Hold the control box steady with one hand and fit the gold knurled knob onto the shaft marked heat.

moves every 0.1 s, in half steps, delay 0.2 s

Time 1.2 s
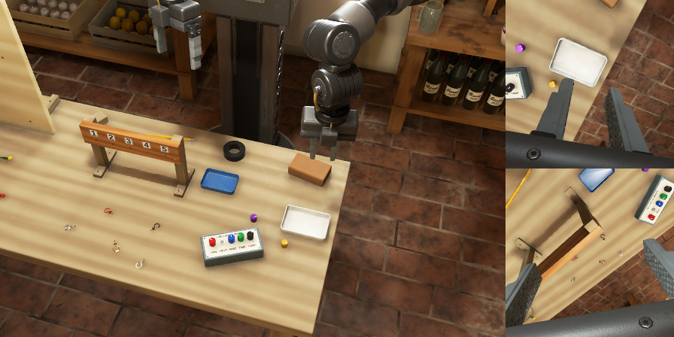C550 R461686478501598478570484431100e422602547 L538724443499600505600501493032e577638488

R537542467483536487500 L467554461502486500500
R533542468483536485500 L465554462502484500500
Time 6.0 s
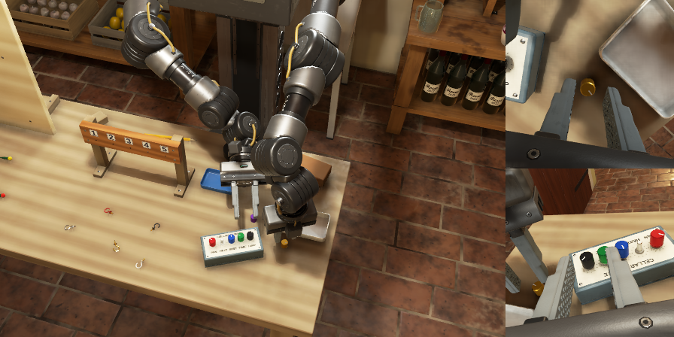C550 R497757426507534406400500493025e437701514 L520770422497599512597500526028e532684477

R504526499e508526511 L500514500
R500526500e506526511 L500508500500500500472
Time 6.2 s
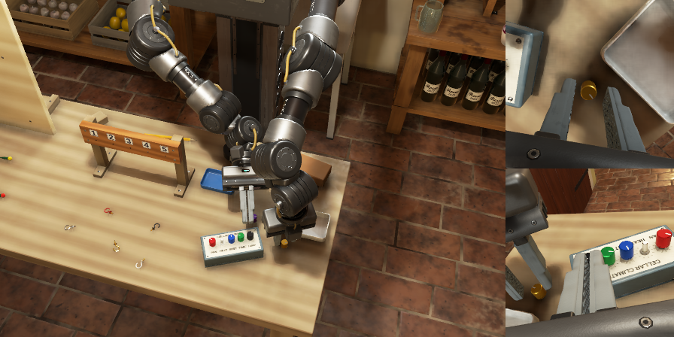C550 R498759424506534406400500493000e439703515 L520772421497599512596500527028e531686477

R498522500e504524509
R498518500e503520508
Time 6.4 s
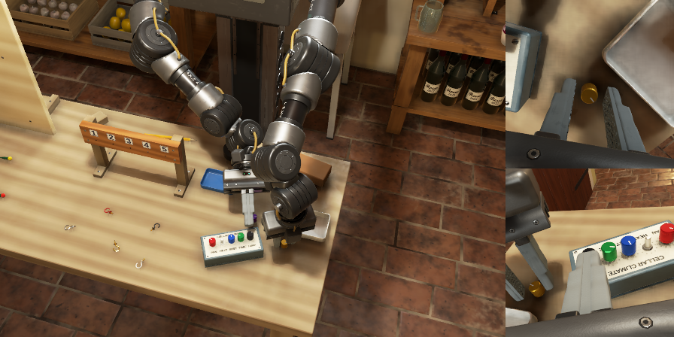C550 R499762424507534406400500493000e440706516 L520774421497599512596500527028e530688477

R500514500e501518508
R500512502e501516506
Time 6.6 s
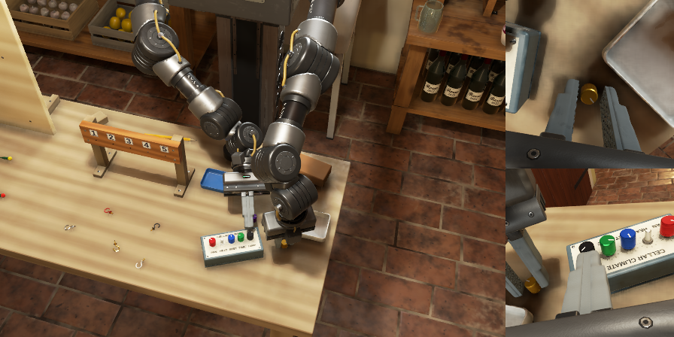C550 R499764424507534406400500493000e440708517 L520774421497599512596500527016e530688477

R500508502
hold
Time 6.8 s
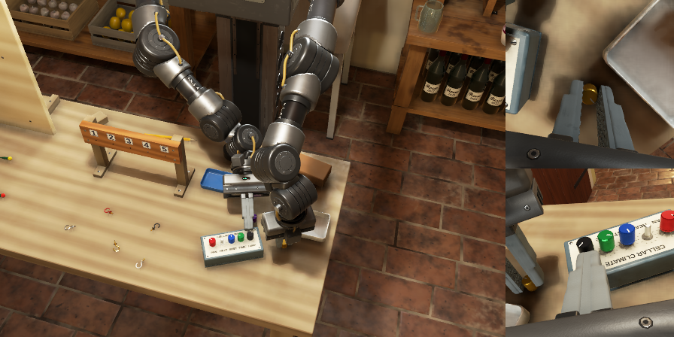C550 R498765424507534406400500493000e441710517 L520774421497599512596500527015e530688477

R498510500
hold
